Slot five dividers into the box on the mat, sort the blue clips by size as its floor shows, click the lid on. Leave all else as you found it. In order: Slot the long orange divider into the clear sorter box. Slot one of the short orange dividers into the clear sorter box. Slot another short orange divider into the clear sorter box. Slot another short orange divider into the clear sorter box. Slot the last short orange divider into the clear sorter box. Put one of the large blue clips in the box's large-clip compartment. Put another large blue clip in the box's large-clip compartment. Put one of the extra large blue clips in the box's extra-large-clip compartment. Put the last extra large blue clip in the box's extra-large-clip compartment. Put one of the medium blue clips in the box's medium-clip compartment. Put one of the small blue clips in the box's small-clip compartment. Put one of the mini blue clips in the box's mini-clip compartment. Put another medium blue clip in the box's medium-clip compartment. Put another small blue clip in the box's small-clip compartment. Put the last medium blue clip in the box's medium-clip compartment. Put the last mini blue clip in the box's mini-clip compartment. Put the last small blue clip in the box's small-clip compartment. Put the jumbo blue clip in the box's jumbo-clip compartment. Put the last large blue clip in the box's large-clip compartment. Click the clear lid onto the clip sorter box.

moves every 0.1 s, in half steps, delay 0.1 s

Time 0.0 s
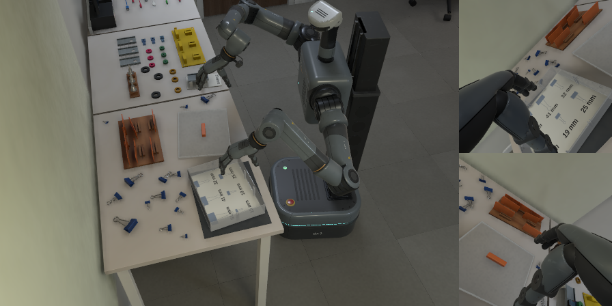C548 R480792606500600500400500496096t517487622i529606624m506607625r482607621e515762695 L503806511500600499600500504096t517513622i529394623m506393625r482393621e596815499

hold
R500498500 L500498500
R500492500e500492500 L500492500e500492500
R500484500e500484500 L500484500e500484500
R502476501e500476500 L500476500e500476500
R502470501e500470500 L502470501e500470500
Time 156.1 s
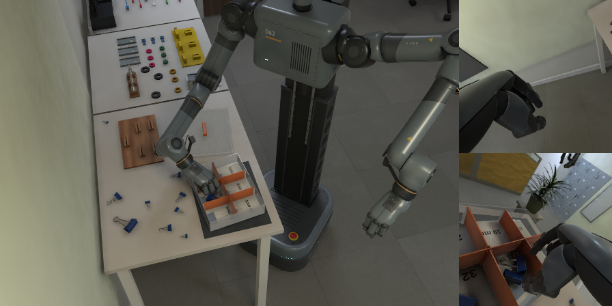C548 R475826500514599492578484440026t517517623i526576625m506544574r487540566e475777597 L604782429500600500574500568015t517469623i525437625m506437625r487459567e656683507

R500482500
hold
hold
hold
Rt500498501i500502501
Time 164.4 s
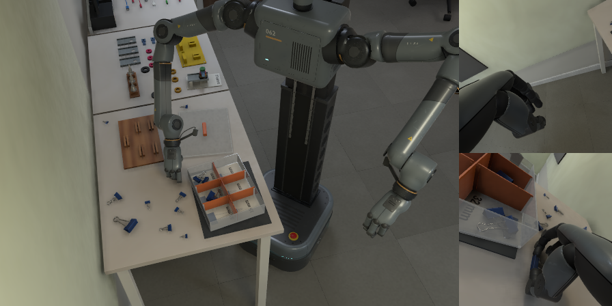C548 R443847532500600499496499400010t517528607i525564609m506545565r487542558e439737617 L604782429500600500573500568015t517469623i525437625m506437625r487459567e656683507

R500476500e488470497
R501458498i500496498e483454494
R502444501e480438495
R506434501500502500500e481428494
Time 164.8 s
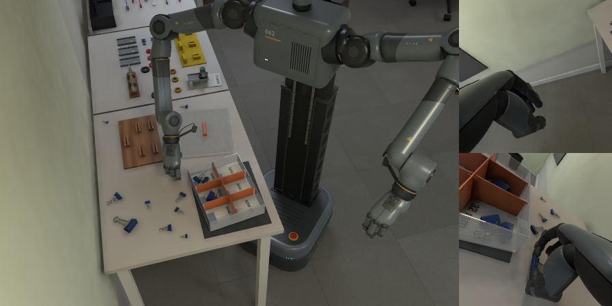C548 R443839532500600500496500400010t517527608i525564609m506545565r487542558e436728616 L604782429500600500573500568015t517469623i525437625m506437625r487459567e656683507

R522432499499508502500e484428486
R553442500499518502500e489438482
R582460502498530504500e493468477
R605480501498538505500e495508472
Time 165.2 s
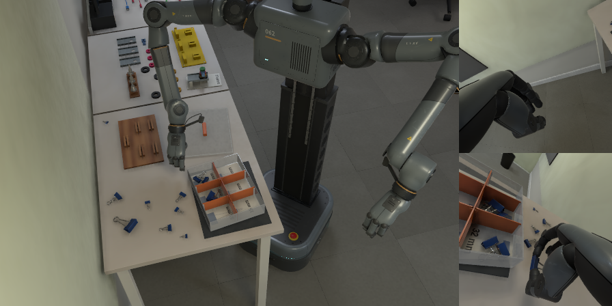C548 R453827532498600499482498402010t517527608i525564609m506545565r487542558e433715613 L603782429500600500574500568015t517469623i525437625m506437625r487459567e656683507

R617492503497544507500e499546458
R622498503497546507500e507576442
R617502503499544508500
R607508500499540506500
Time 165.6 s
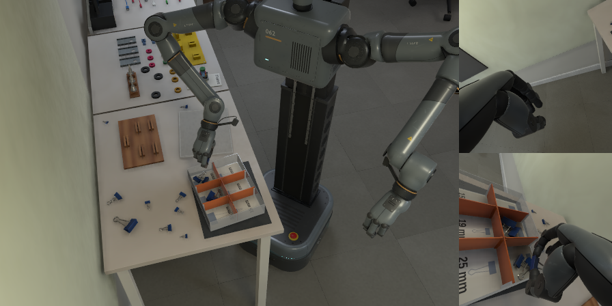C548 R478826533493600499452496412010t517527608i525564609m506545565r487542558e435729602 L604782429500600500573500568015t517469623i525437625m506437625r487459567e656683507

R589512498498532505500
R564514498498524504500
R538510499499514502500e526544472
R515506500
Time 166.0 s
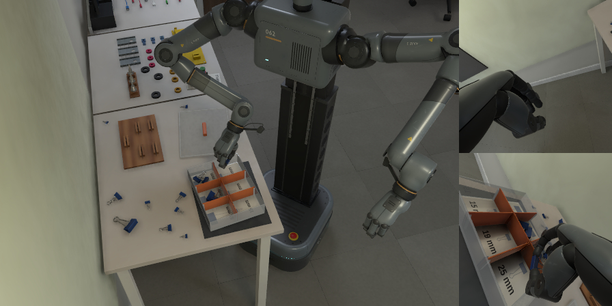C548 R493828533490599500437494423010t517527608i525564609m506545565r487542558e442745594 L604782428500600500574500568015t517469623i525437625m506437625r487459567e656683507

R503502499
R498500499500500500500
hold
R499506502502498501500
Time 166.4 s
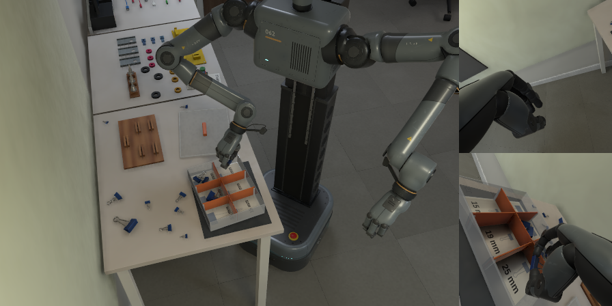C548 R493829533490599500437494423010t517527608i525564609m506545565r487542558e442746593 L603782429500600500574500568015t517469623i525437625m506437625r487459567e656683507

R497522507505494504500
R495540511505492504500
R499556506e512518492
R501560503
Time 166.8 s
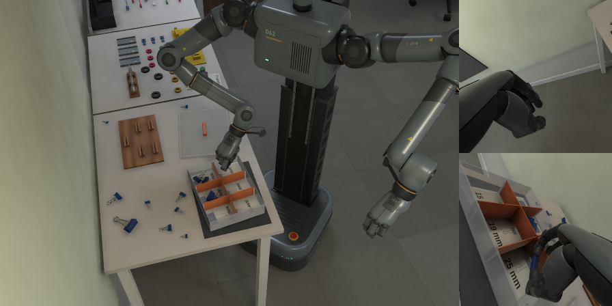C548 R492835535488599502440494420010t517527608i525564609m506545565r487542558e443747593 L604782429500600500574500568015t517469623i525437625m506437625r487459567e656683507

R500548500
R500530500
hold
hold
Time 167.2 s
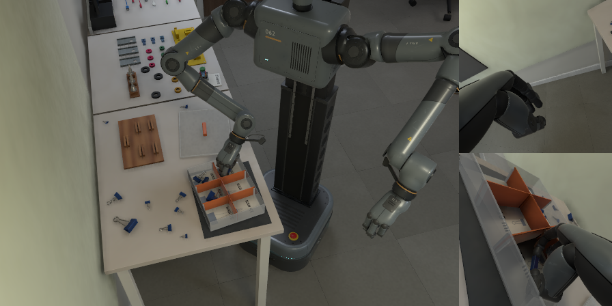C548 R492844535488599502440495420010t516527607i525564609m506545565r487542558e446751592 L603782428500600500574500568015t517469623i525437625m506437625r487459567e656683507

hold
Ri500498499
Rt501500500i500499500
Rt500499500i500501500
Rt500498500i500502500
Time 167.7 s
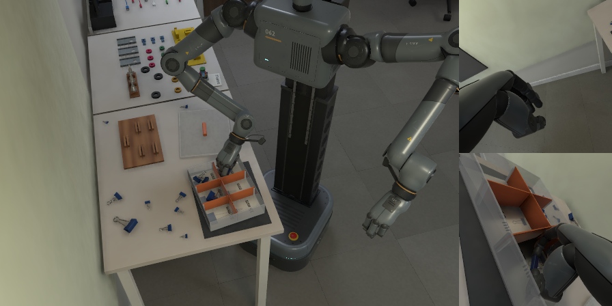C548 R492844535488599502440495420011t516527608i526564609m506545565r487542558e446751592 L603782428500600500574500568015t517469623i525437625m506437625r487459567e656683507

Rt500497500i500502500
Rt500497500i500503500
Rt500496501
Rt500497500
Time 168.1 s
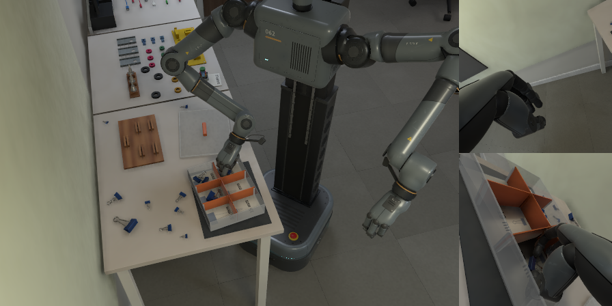C548 R492844535488599502440495420016t516523608i526568609m506545565r487542558e446751592 L603782428500600500574500568015t517469623i525437625m506437625r487459567e656683507

R501494503t501497500
R501478503
R502458501
R500442500t500501500i500501500m500499502r500499502e482472501
R491432496500502500500t500502500m500499505r500499505e478464501
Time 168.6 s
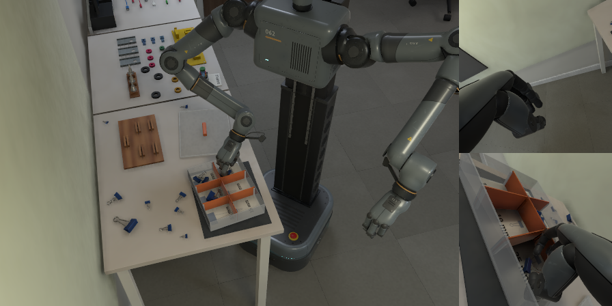C548 R492838535488599502440495420019t517521608i526568609m506545565r487542558e443748593 L604782429500600500574500568015t517469623i525437625m506437625r487459567e656683507

R473432488501508498500m500500506r500499505e476458509
R447444476501516498500m500500506r500499505e476456513
R419464465499524497500m500500505r500499504e479456512
R399482456499532497500e482462511
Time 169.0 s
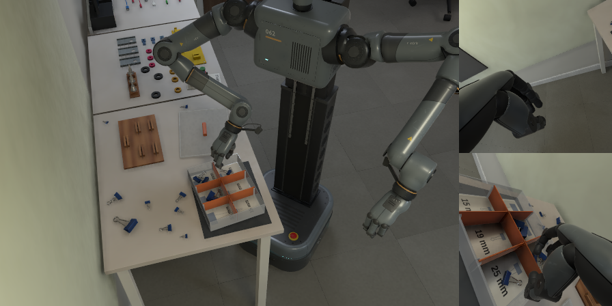C548 R484825531489599503433495425017t517523608i526569609m506544572r487540564e438738595 L604782429500600500574500568015t517469623i525437625m506437625r487459567e656683507

R388494451498534495500m500500502r500500502e488468508
R385498448498536495500e491474500
R383500449497536497500m500500501e494480493
R384500450497536497500e496486489
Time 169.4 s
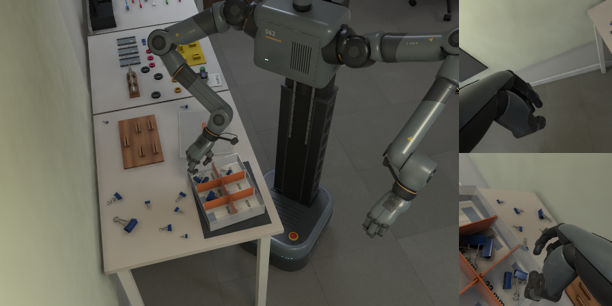C548 R464823522494600504418497443016t517523608i526569609m506544574r487540566e436733596 L603782429500600500574500568015t517469623i525437625m506437625r487459567e656683507

R384498450495536496500e498492484
R386500451495536498500e500494476
R388502451496534498500
R397510456496532498500
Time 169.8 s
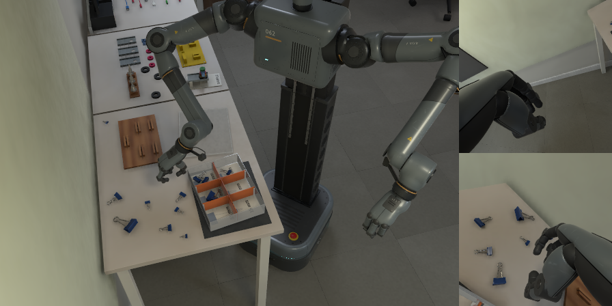C548 R439824511498600503406499467016t517524608i526569609m506544575r487540567e436731592 L604782429500600500573500568015t517469623i525437625m506437625r487459567e656683507

R412528462496528498500
R434538472496520498500
R457538483497512501500
R477528492499508502500
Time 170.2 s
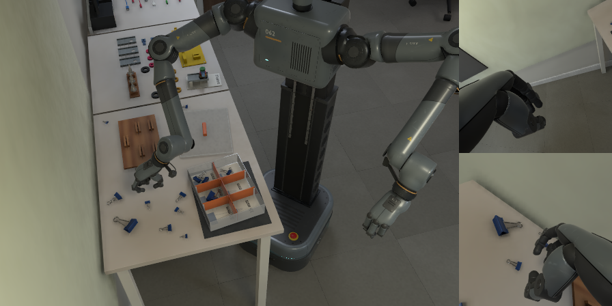C548 R418829501501600500401501488016t517524608i526569609m506544575r487540567e440737583 L604782428500600500573500568015t517469623i525437625m506437625r487459567e656683507

R492514499
hold
R502500501
hold
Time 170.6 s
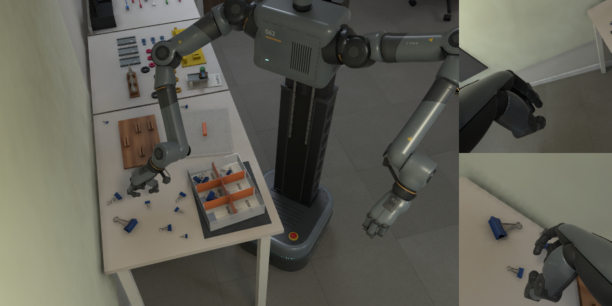C548 R416832501500600500400500491016t517524608i526569609m506544575r487540567e441738582 L604782429500600500574500568015t517469623i525437625m506437625r487459567e656683507

R500508500
R501522503
R500536504500502500500e509514489
R499546506
